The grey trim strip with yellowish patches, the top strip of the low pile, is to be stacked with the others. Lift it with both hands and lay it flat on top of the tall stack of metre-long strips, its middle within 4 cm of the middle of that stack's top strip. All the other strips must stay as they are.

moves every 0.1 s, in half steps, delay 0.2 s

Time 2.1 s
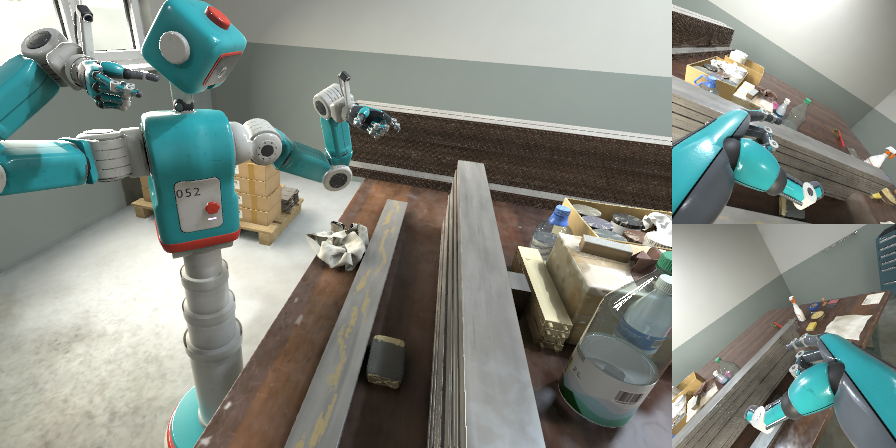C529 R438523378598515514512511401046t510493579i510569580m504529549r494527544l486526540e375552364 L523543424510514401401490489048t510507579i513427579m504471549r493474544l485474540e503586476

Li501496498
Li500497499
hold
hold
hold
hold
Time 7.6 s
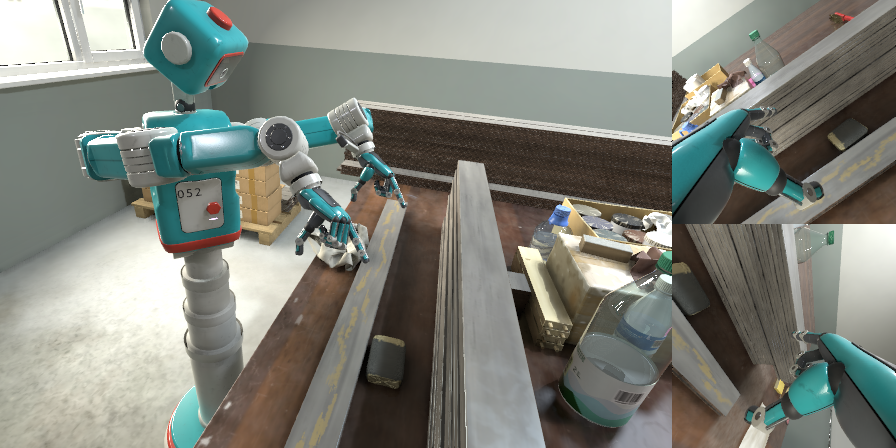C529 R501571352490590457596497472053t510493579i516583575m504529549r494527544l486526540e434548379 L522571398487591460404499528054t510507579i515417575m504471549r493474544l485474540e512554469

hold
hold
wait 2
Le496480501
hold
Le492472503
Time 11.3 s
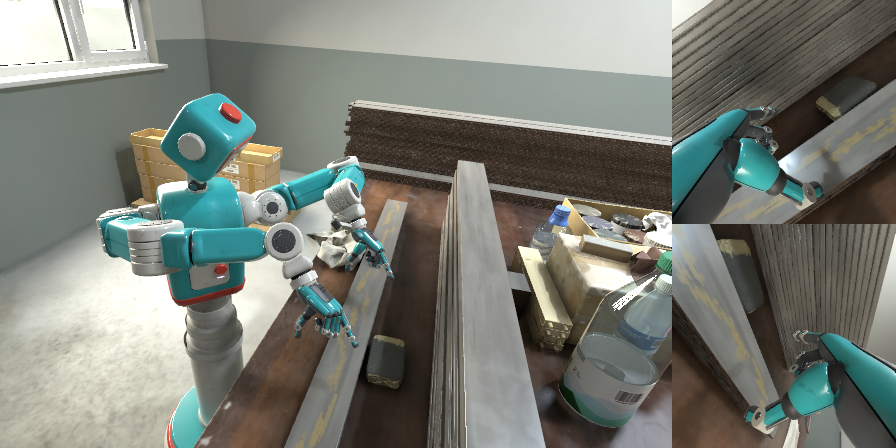C529 R501611352490590457596497472053t510493579i516583575m504529549r494527544l486526540e433583372 L522611398487591460404499528054t510507579i515417575m504471549r493474544l485474540e510586471

R495500503
hold
hold
hold
R506502498 L498502504
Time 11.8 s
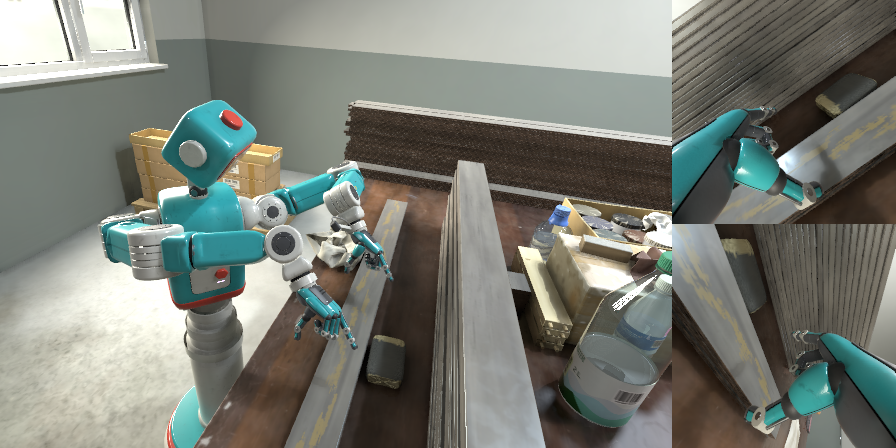C529 R501612352490590457596497472053t510493579i516583575m504529549r494527544l486526540e433585372 L522612398487591460404499528054t510507579i515417575m504471549r493474544l485474540e510589471

R516504494 L496504505
R523516495 L497514507497500499500
R523526495 L498524508
R515536497 L497536507
R506542498 L496542505
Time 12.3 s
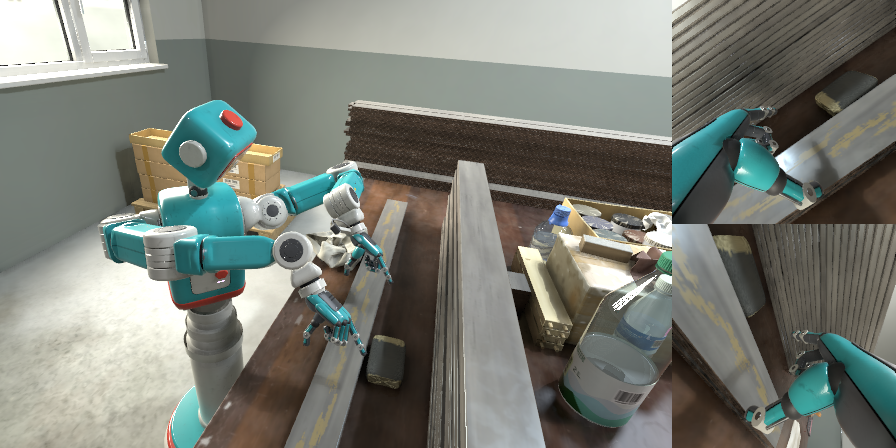C529 R505614351490590457596497472053t510493579i516583575m504529549r494527544l486526540e437587375 L522614399487590459404499528054t510507579i515417575m504471549r493474544l485474540e510590471

R499542498 L497540502
R497538499 L497536502
R495532503 L497532502
R495526503 L497526502
R494520502 L497518502
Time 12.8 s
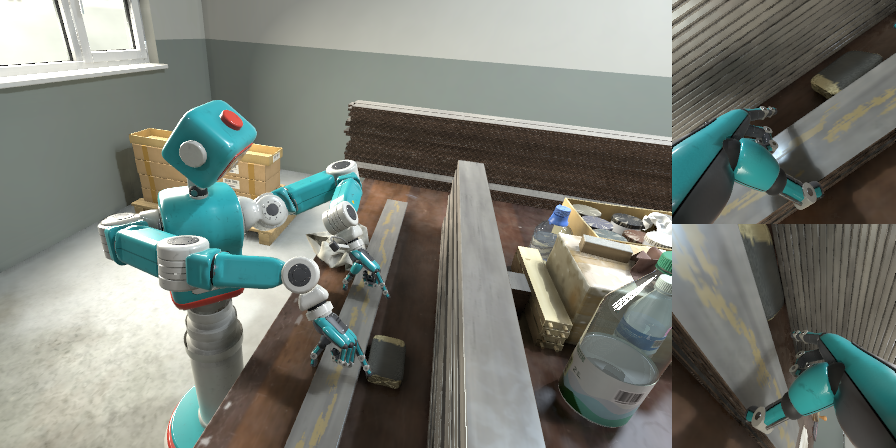C529 R508624350490590457596497472053t510493579i516583575m504529549r494527544l486526540e440593377 L522625399487590459404500528054t510507579i515417575m504471549r493474544l485474540e509590473

R494514502e503520501 L498514501
R494510502 L498510501
R495508503 L498508501
R495504503
hold
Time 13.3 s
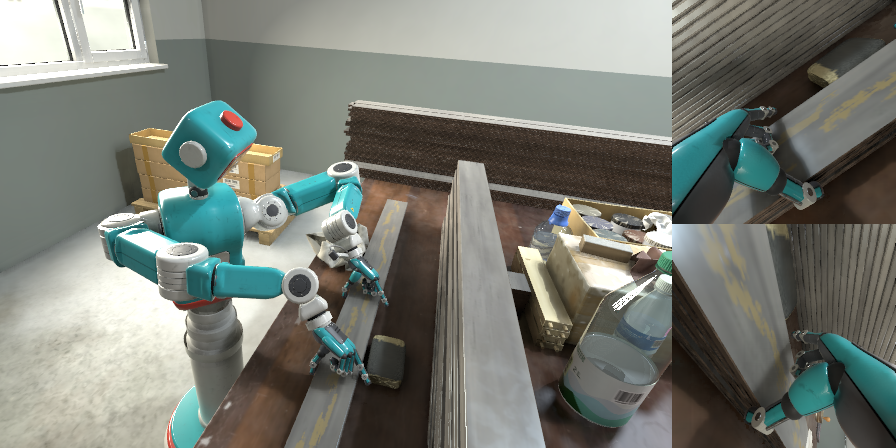C529 R507629350490590457596497472054t510492579i516583575m504529549r494527544l486526540e440597376 L522629399487590459404499528054t510507579i515417575m504471549r493474544l485474540e510591472

hold
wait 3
R494498502
hold
hold
Rt500502499i497492503
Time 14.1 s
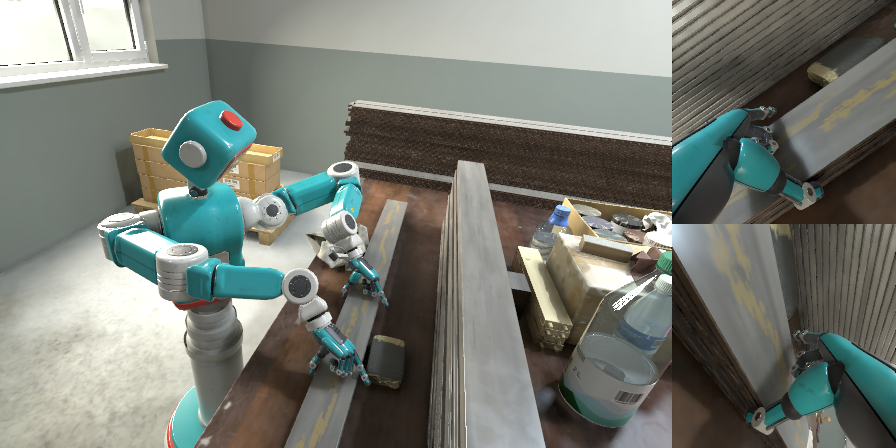C529 R507629350490590457596497472054t510492579i516583575m504529549r494527544l486526540e440597376 L522629399488591459404500528054t510507579i515417575m504471549r493474544l485474540e510591472

Rt500504499i494483504
Rt500507502i495482505m500500499r500500499l500500499
Rt500507502i498487503m500500498r500500498l500500498
Rt500508502i500490502
Rt500509501i500491501m500500498r500500498
Rm500500498l501500498
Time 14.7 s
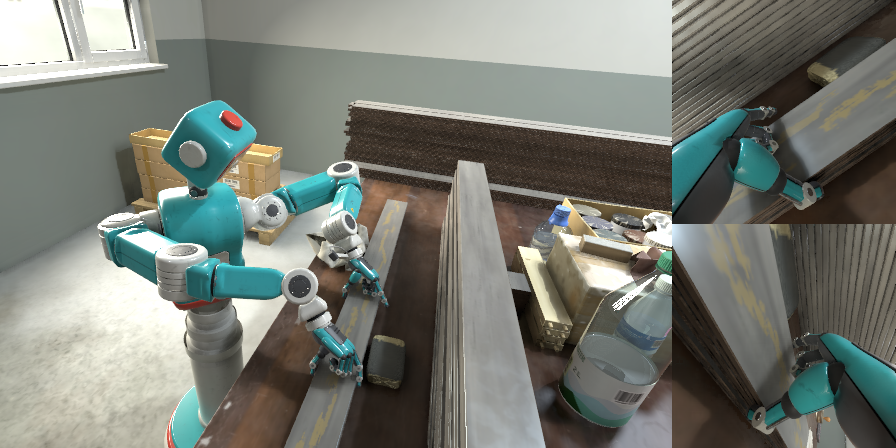C529 R507629350490590457596497472045t510494579i510569580m504529548r494527542l486526538e440597376 L522629399488591459404500528054t510507579i515417575m504471549r493474544l485474540e510591472

Rt500508501m500500498r500500498
hold
Rm500500498r500500498l500500499
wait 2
Lt500497498i495516503
Lt500495501i495517506l501500499
Lt500489502i497521504m500500498r500500498
Lt501480502i500523502l501500498
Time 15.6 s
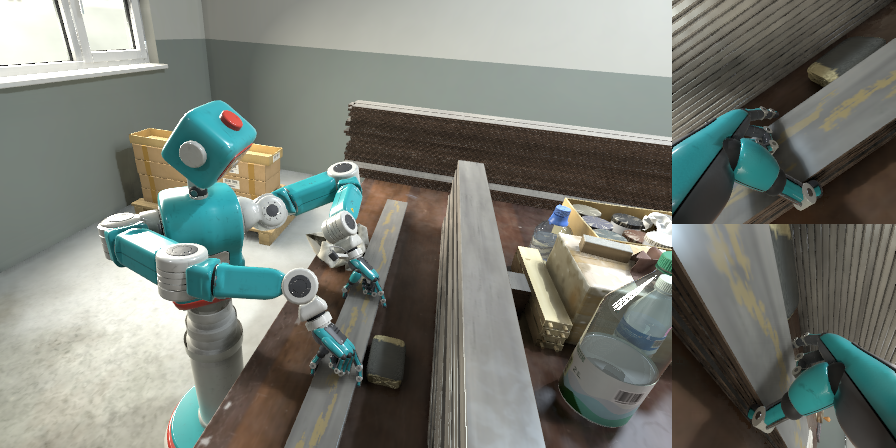C529 R507629350490590457596497472044t510494579i510569579m504529544r494527539l486526536e440597376 L522629399488591459404500528047t510506579i512426579m504471549r493474544l485474540e510591472

Lt501475500i500527500m500500498
Lm500500498r500500498l501500498
hold
Lm500500498r500500498l500500498
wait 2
R494494502 L497496502t500476499i501527500m500500498r500500498l500500498
R494490502 L497488502
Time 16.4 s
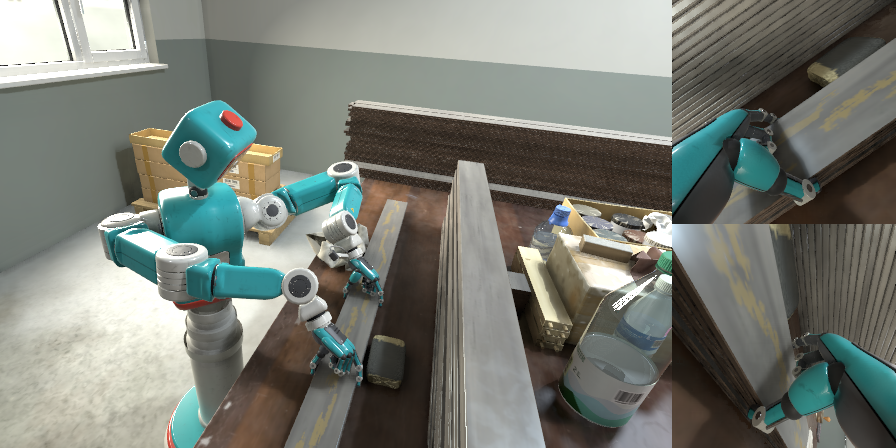C529 R507629350490590457596497472045t510494579i510569579m504529544r494527539l486526536e440597376 L522629399487590459404499529043t510504580i511431580m504471545r493474540l486474536e510591472

R494484502 L498480501
R493476504 L497470502m501500498r500499499l500499500
R489470505500502500500 L495462503499502498500
R483466507500506500500 L495460503500506500500
R478466507500508500500t499507501i501491502m500501499r499501500l500501499 L497460502500508500500
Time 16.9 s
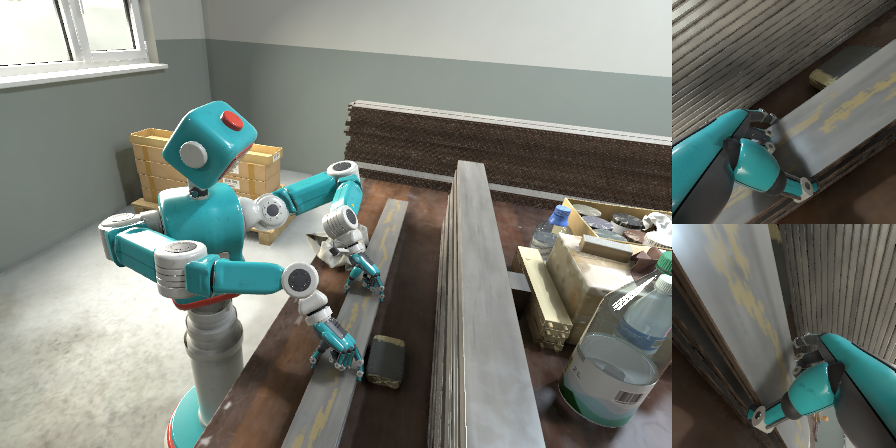C529 R507626350490590457596497472045t510494579i510569579m504529544r494527539l486526536e439595375 L522625399487590459404499528043t508503581i510430580m504471542r493473538l486474534e509590473

R477468508500508500500 L496460505499508498500
R477472508500510500500 L496466505499508498500
R477476508500510500500 L495472503500510500500
R478482507500508500500 L497478502500508500500
R481486508500506500500 L498482504500506500500
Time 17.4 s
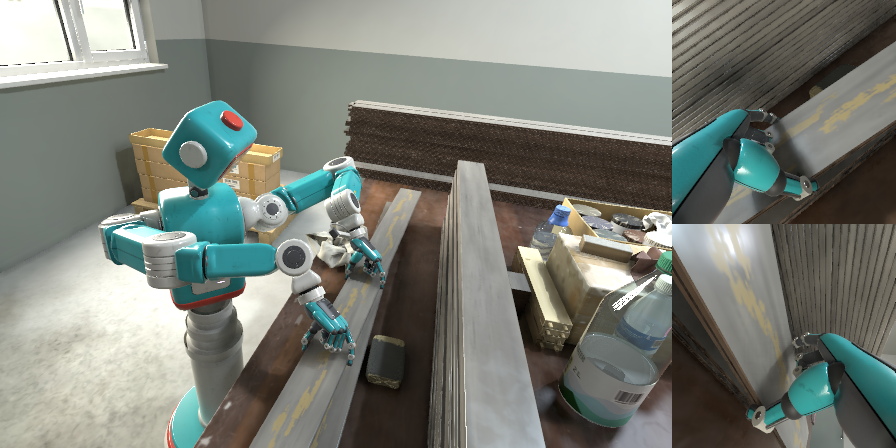C529 R503617352487590458593497464045t510494579i510569579m504530543r493527539l486527535e437590374 L521616400484590460406499535042t508503581i510430579m505471542r493473538l485473534e508588474

R483488507500506500500t498508500 L496484505500506500500
R484490506500506500500 L496484505499506498500t503478498i501529500r500499499l500499499
R489494505
L497494502
L497496502500500500500
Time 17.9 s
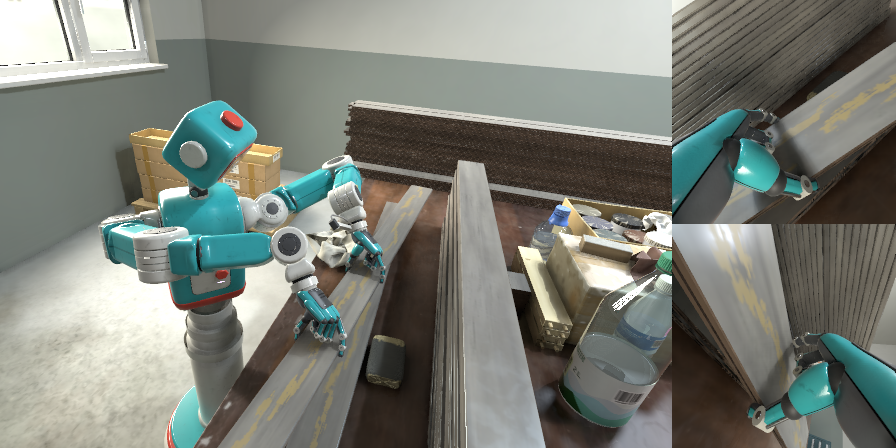C529 R499614353484590459591497459044t510495579i511570579m504530543r493527539l486527535e434587373 L521613400482590461409500541042t509503581i511430580m505471542r493473537l485473534e507587475

hold
hold
R496496501 L498492504
R494486502e504490507 L498484504e505492497
R495474503e504476509 L498472504e505480497
R495462503e505464511 L498460504e507472496
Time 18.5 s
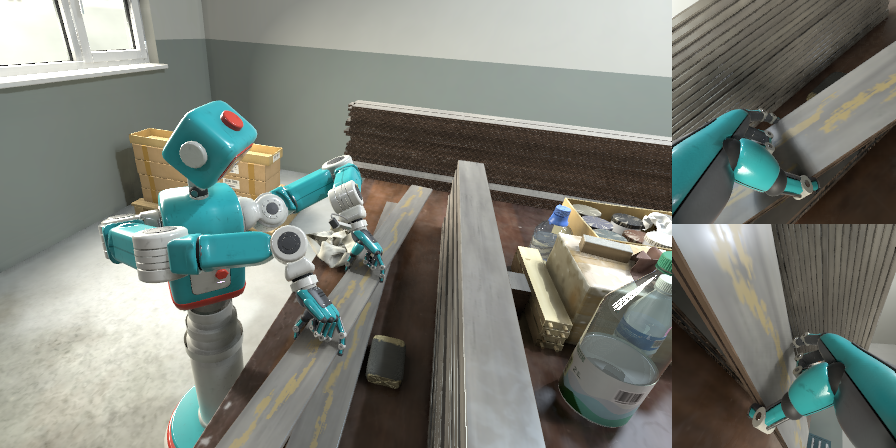C529 R499613353484590459591497459045t509495579i511570579m504530543r493527539l486527535e434586373 L521612400482590461409499541042t509503581i511430580m505471542r493472537l485472533e507587475

R494454502e504458514 L497450502e508468494
R496448501e506456516 L497442502e508470494
R496448501499500498500e507460514 L497444502e508472494
R495458503e505466511 L497454502499500498500e508474494
R495464503500500500500e507468510 L498462504e507474496
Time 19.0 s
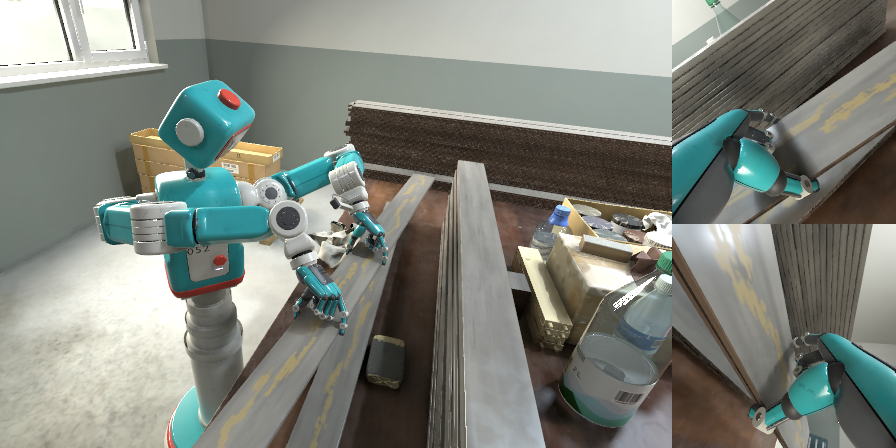C529 R499602353484590459591497459045t509495579i511570579m504530543r493527539l486527535e434576375 L520601400482590461409499541042t509503581i511430580m505471542r493472537l485472533e508579475

R494460502e506464513 L498456504t502479498i501530499r500499500e507472496
R494462502e505466511 L498458504e506474494
R494464502e507470510 L497460502e507478493
R496464501e507472510 L497462502e507478493
R496462501e507468510 L498460504e507476496
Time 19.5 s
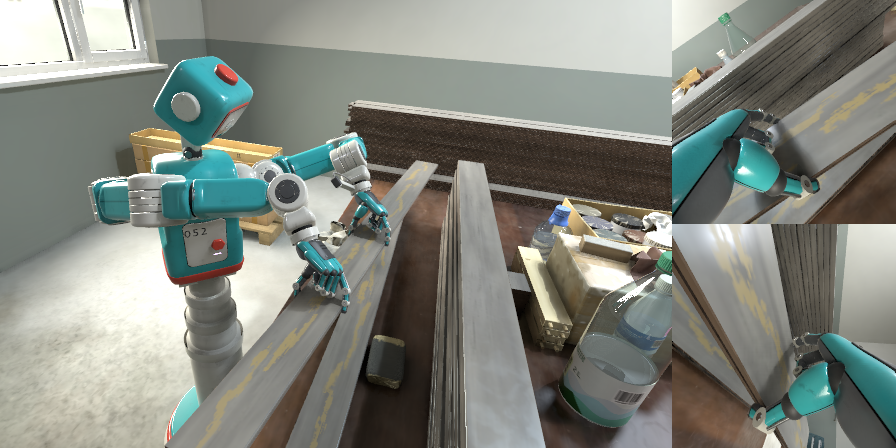C529 R499591353484590459591497459045t509495579i511570579m504530543r493527539l486527535e434565377 L520590400482590461409500541042t509503581i510430579m505471542r493471537l485472533e509571474

R494460502e507464510 L498456504e507474493
R494458502e506462513 L498452504e508478490
R494462502e508466512 L498458504e508484490
R494462502t500506501i501489502e507470510 L498460504500500500500e508488490
R494464502e507470510 L498460504t502480498i502531499e508490490
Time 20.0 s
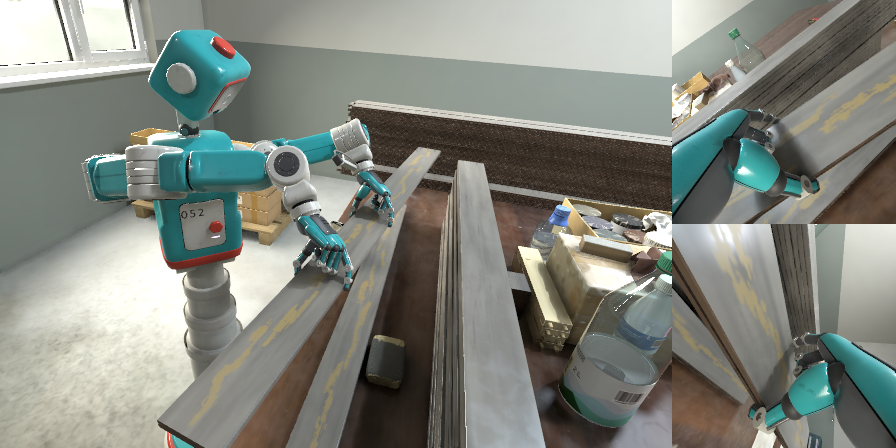C529 R499581353484590459591497459045t509495579i511570579m504530543r493527539l486527535e434555379 L521580400482590461409500541042t509503581i510430579m505471542r493471537l485472533e510564473

R494468502e507470510 L496464505e504480495
R494476502e507474507 L496472505e500472500
R494486502e506486506 L497482502e500480500
L497492502500500500500e499488503
Le497496502
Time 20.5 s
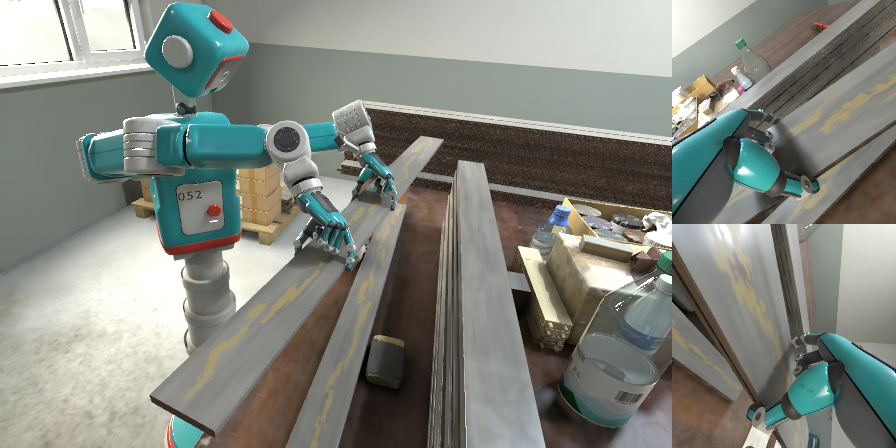C529 R500573353484590459591497459045t510494579i511569579m504530543r493527539l486527535e435545381 L521572400482590461409500541042t509503581i510430580m505471542r493471537l485472533e512560471

hold
R493498504
hold
R492498503500500500500 L497496507e504514495
R488498496500502500500e504504502 L500498500500502500500e508532483
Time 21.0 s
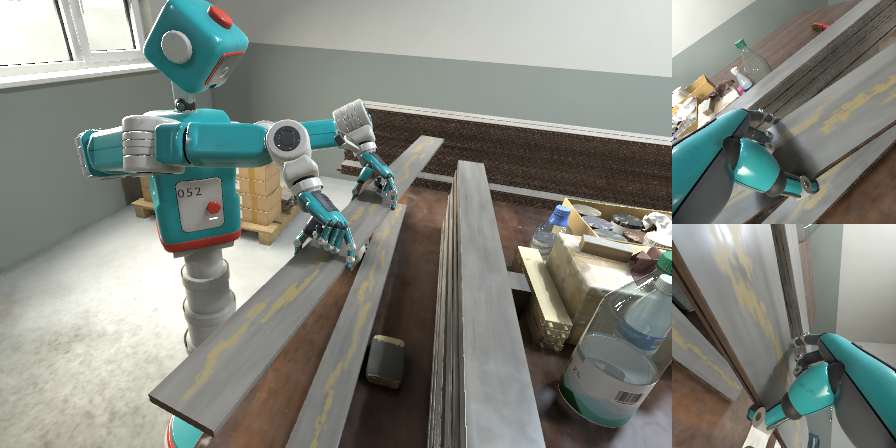C529 R500573353484590459591497459045t509494579i511569579m504530543r493527539l486527535e435545381 L521572399482590461409499541042t508503581i510430579m505471542r493471537l485472533e512558471

R486500490500506500500e504510499 L499498488500506500500e513538470
R481500482500510500500e501514494 L498494475499510498500e514544452
R476500478500514500500 L498494468500512500500i501532499
R472500476500516500500 L498496461502516499500
R471500474500516500500 L500496460501516497500
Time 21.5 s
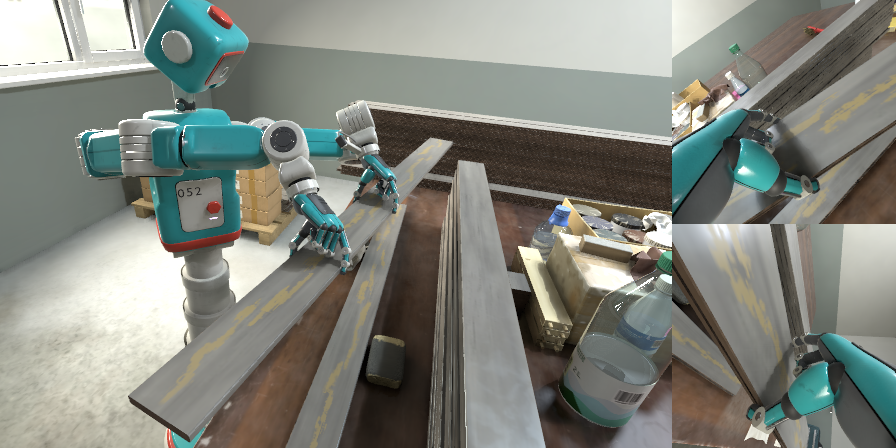C529 R497573350482590460588497453045t510494579i511569580m504530543r493527539l486527535e434545380 L521572396479590462411499546042t509503581i510430580m505471542r493471537l485472533e514565466

R474504479500514500500 L500502467499514498500
R481510486500510500500 L498508475500510500500
R486516493500506500500 L498514487500506500500
R489518498e501522494 L498516494
R491514501t500507501i499490501 L498514501
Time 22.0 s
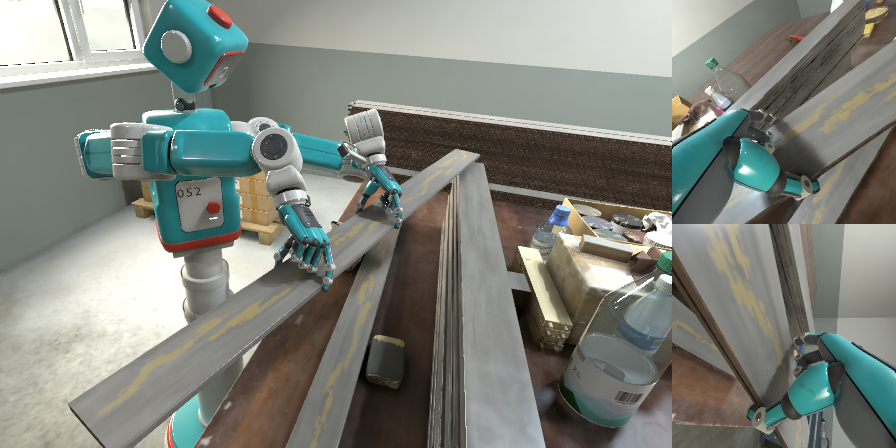C529 R493574344477590463582498443045t509494579i511569580m504530543r493527539l486527535e432546377 L521574386475591466418499557042t509503581i510430580m505471542r493471537l485472533e515572454

R492512503 L497508502
R493510504 L497506502
R495508503 L497504502
hold
hold
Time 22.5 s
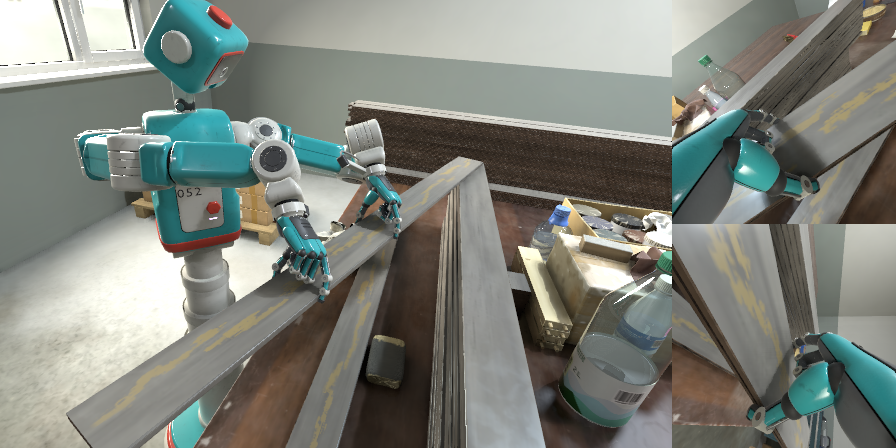C529 R492578344477590463582498443045t510494579i510569579m504530543r493527539l486527535e431549376 L522578386475591466418499557042t508503581i510430580m505471542r493471537l485472533e514573455

hold
hold
R492498503
hold
R492498503
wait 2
R496498501t499505500i500494501
R497498499t500501500i500498500
Rt500499501i500501501
R495496503
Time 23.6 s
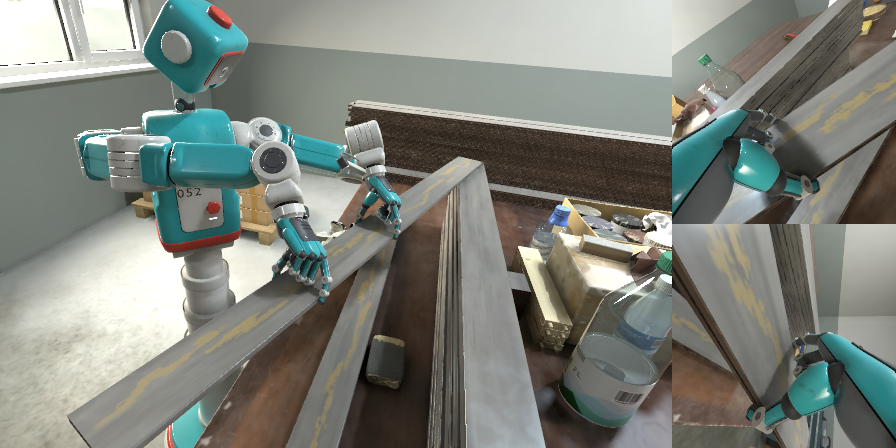C529 R492578344477590463582498443045t510494579i511569579m504530543r493527539l486527535e432549376 L522578386475591466418499557042t509503581i510430580m505471542r493471537l485472533e514573455

R495484503
R492470506
R481456510t500501500 L498496504
R469448515m500500502r500500501l500500501
R458456520t500499500m500499503r500499502l500499503 L503496498
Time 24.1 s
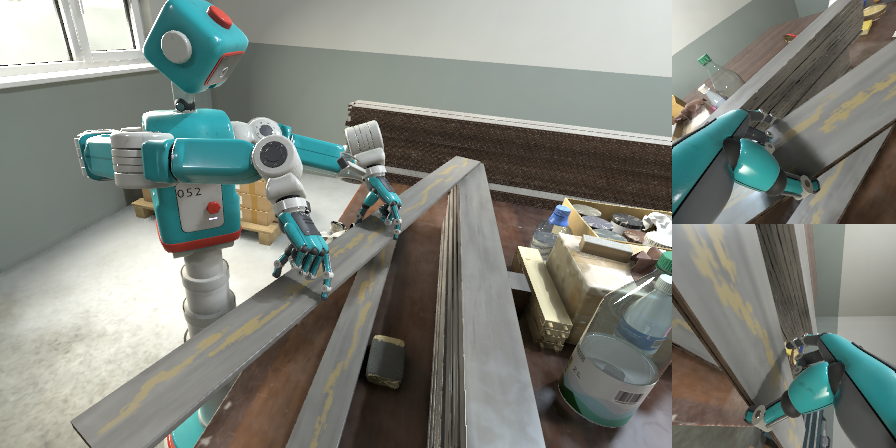C529 R492575343477590463582498443047t510493580i511570580m504530543r493527539l486527535e432548377 L522578386475591466418499557042t509503581i510430580m505471542r493471537l485472533e514573455

R453468524m500500504r500498502l500500502 L510496493500496500500
R457480522m500500503r500499502l500500502 L519496490500494500500
R463488520m500500503 L528496488500492500500
R469494518r500500501l500500501 L538496485499488498500
R476496514r500500501 L544496480499486498500
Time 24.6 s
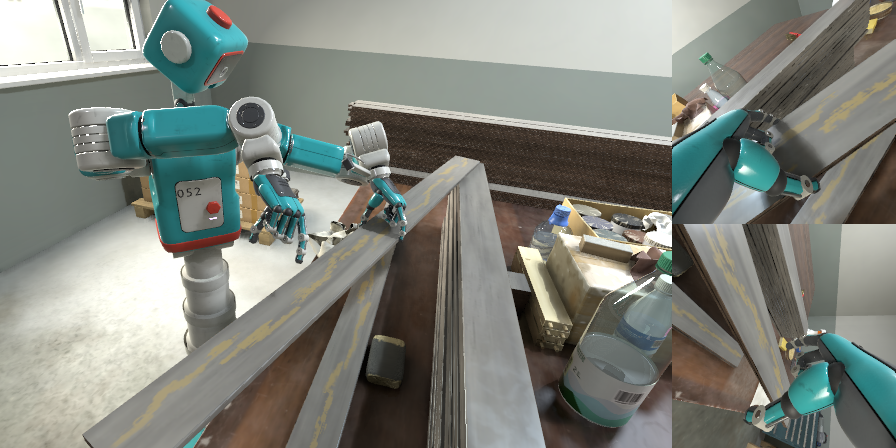C529 R484565348477590462582497443047t510492580i511570580m504529547r493526541l485527537e423540372 L524578384476591465417499556042t509503581i509430580m505471542r493471537l485472533e514574453

R483498507r500500501 L553496479500486500500t500480498i503532499
Rr500501502l501499501 L558496479500484500500
L559494480500484500500
L557494484499486498500
L553496486499486498500
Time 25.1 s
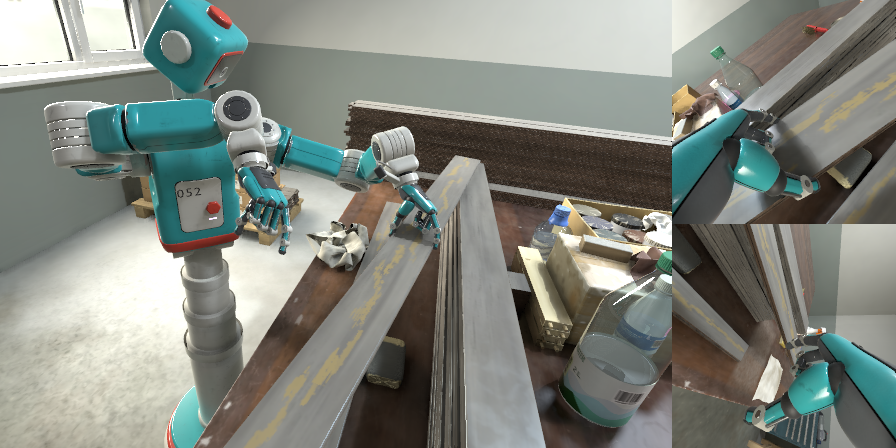C529 R479565350477590463582497443047t510492580i511570580m504529549r493526543l486527538e418539370 L538578378480590462411499545043t509503581i511430580m505471542r493471537l485472533e514573444

L550496488499486498500
L544494490499488498500
L537494495499490498500
L531494496501492497500
L527496497500494500500
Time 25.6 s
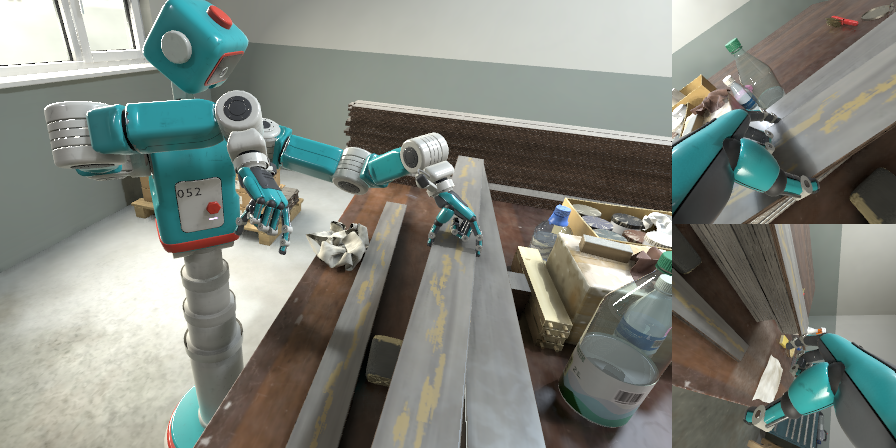C529 R479565350477590463582498443047t510492580i511570580m504529549r493527544l486526539e418539370 L553578374484590460406499534042t508503581i511430580m505471542r493471537l485472533e513569434

L523496499500494500500
L517496501499494498500
L507498503t502480498
L499502503
L495502503
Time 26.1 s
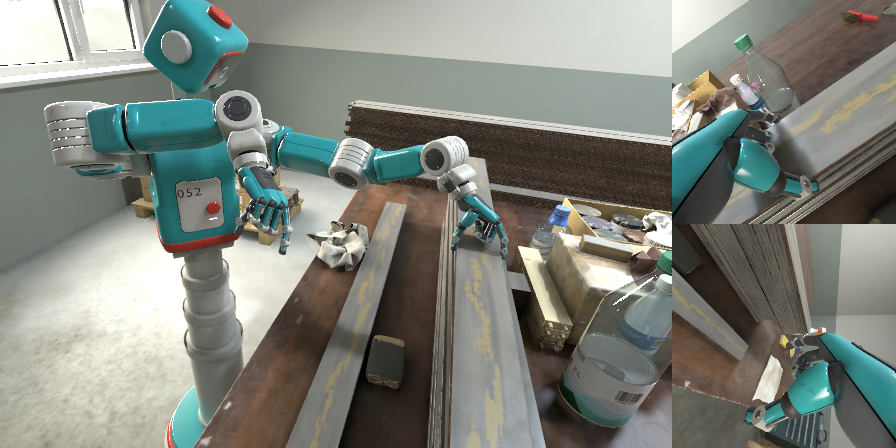C529 R479565350477590463582498443047t510492580i511570580m504529549r493527544l486526539e418539370 L562578372487590459404499528042t508503581i511430580m505471542r493471537l485472533e511563427

L493502504
L492500506
hold
hold
hold
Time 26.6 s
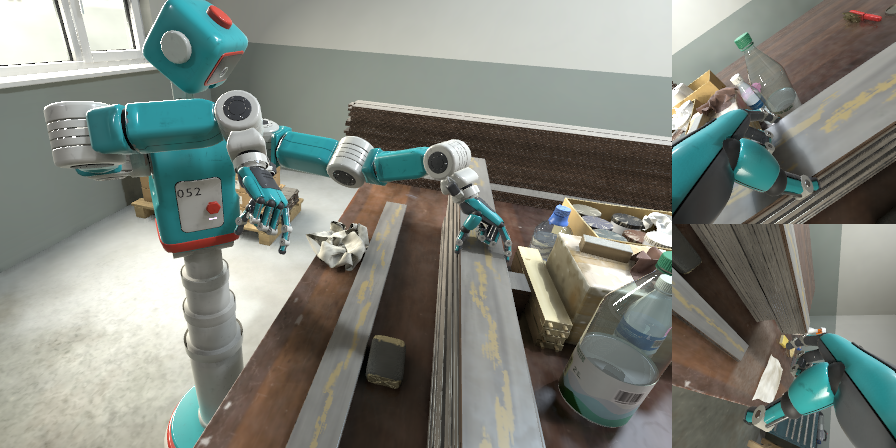C529 R479565351477590463582497443047t510492580i511570580m504529549r493527544l486526539e418539370 L563579372488590459404499527042t510503581i512430580m505471542r493471537l485472533e510562426

hold
R497500502
R498500501
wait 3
L495500503500498500500t501490500i499517502
L497500502t501500500i500500501
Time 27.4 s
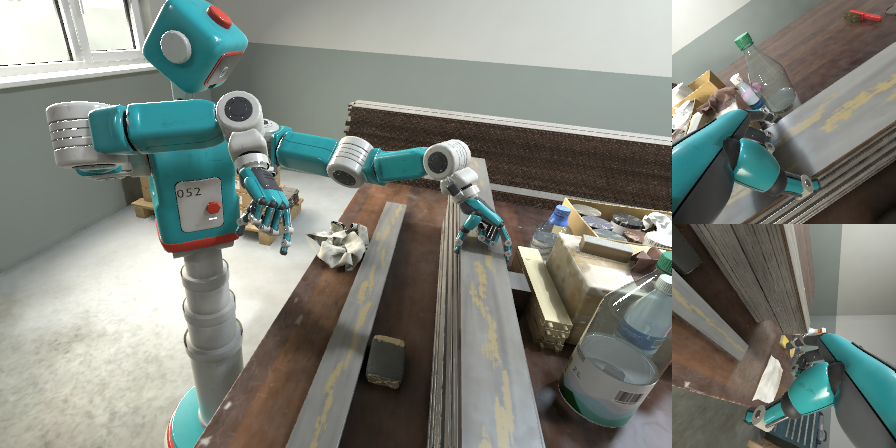C529 R479565350477590463582498443047t510492580i511570580m504529549r493527544l486526539e419539370 L563579372488590459404499527042t510503581i512430580m505471542r493471537l485472533e510562426

Lt500499500i500500501
L493498504t500499500i500501500
L493486504
L492472506
L479458512t500498501m500500501r500500501l500500501
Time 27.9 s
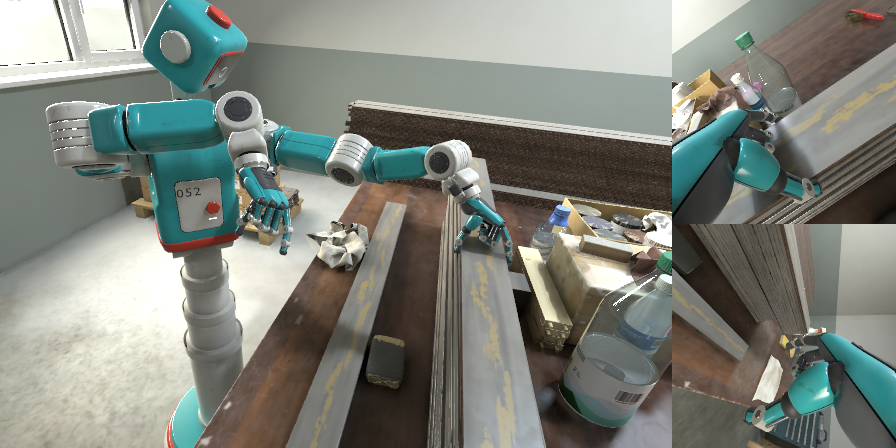C529 R479565350477590463582498443047t510492580i511570580m504529549r493527544l486526539e419539370 L563579372488590459404499527046t510506581i512429580m505471542r493471537l485472533e510561425

L464450522t500499500m500500502r500501502l500501501
L451456530t500502499i499500500m500500504l500501502
L442468536t500503499m499500504r500502503l501501503
L441480534t500503499m499500504r500501502
L448486530t500502499i499501500m500500503
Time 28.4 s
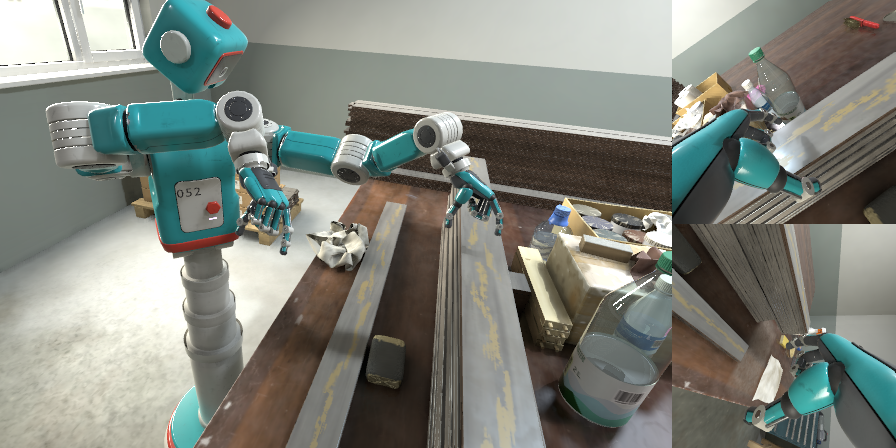C529 R479565350477590463582498443047t510492580i511570580m504529549r493527544l486526539e419539370 L557568376488590459404499526044t510505581i511430580m505471545r493472539l485473535e512562431

L458492523r500500501l500500501
L466494520m500500501r500500501l500500501
L472496516t500501500r500500501l500500501e504500517
L477496513r500500501l500500501
L484498508r500500501l500500501
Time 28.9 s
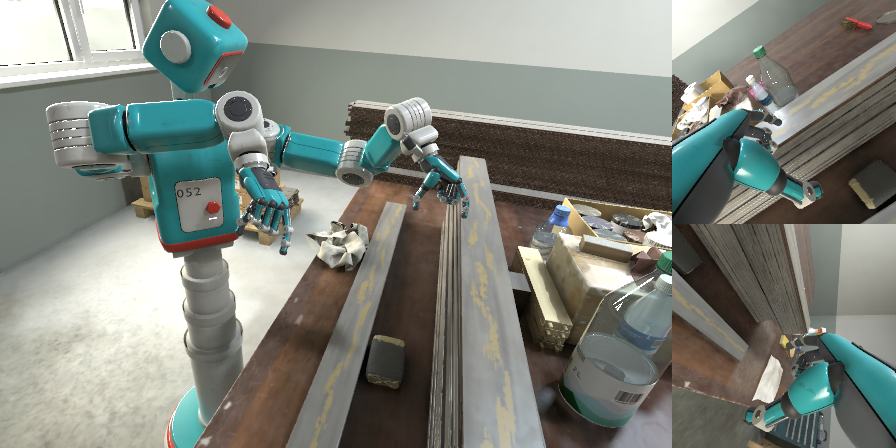C529 R479565350477590463582498443047t510492580i511570580m504529549r493527544l486526539e419539370 L546566383488590459404499526046t510507580i510431580m504471548r493473541l486474538e515567440

Lr500500501
Lr500500501
Lr500500501
L497498502
hold
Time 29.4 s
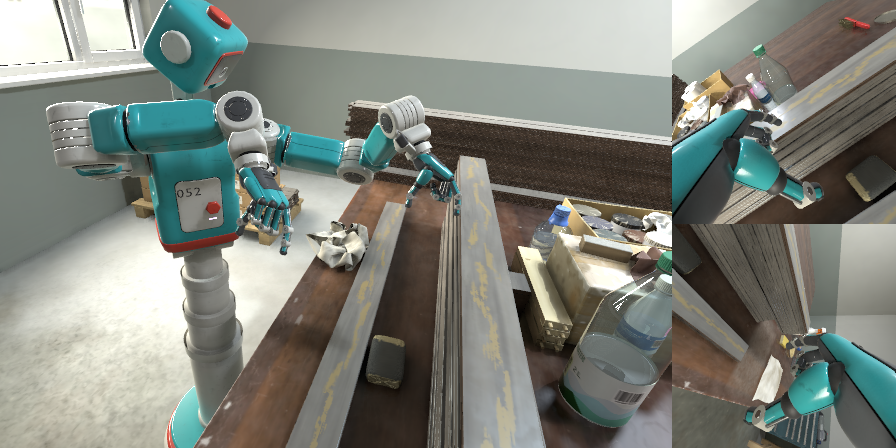C529 R479565350477590463582498443047t510492580i511570580m504529549r493527544l486526539e419539370 L544566384488590459404499526047t510508580i510431580m504471548r493473543l486474539e515567443

hold
hold
hold
hold
hold
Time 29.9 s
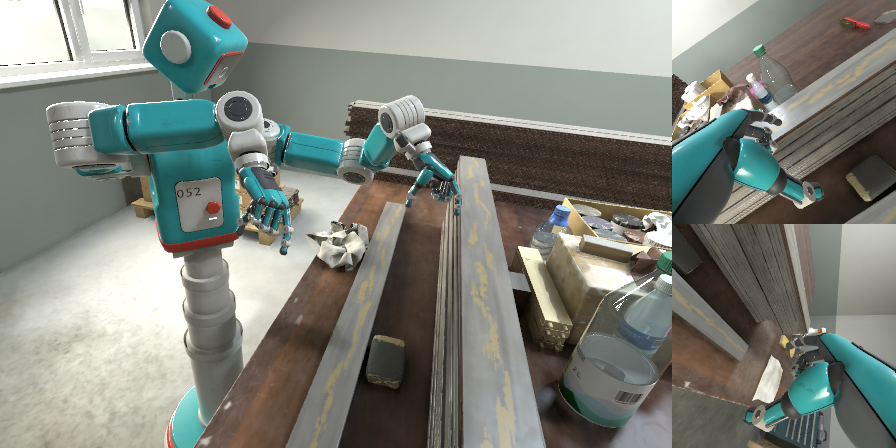C529 R479565350477590463582498443047t510492580i511570580m504529549r493527544l486526539e419539370 L544566384488590459404499527047t510508580i510431580m504471548r493473543l486474539e515567443

done
